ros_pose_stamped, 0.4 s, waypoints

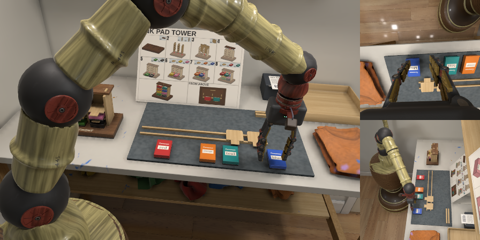R 526 -388 75, 2 2 -100, -33 94 1, 58. Base. Camera -203 -417 662, 74 34 -58, 43 -90 3
pose: {position: {x: 0.5260, y: -0.3879, z: 0.0748}, orientation: {x: -0.166, y: 0.986, z: 0.008, w: 0.009}}
gripper: {position: 0.0578}
base: {forward: 0.0000, left: 0.0000, turn_left: 0.000}

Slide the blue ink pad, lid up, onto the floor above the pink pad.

pose: {position: {x: 0.5335, y: -0.4151, z: 0.0649}, orientation: {x: -0.167, y: 0.986, z: -0.002, w: 0.003}}
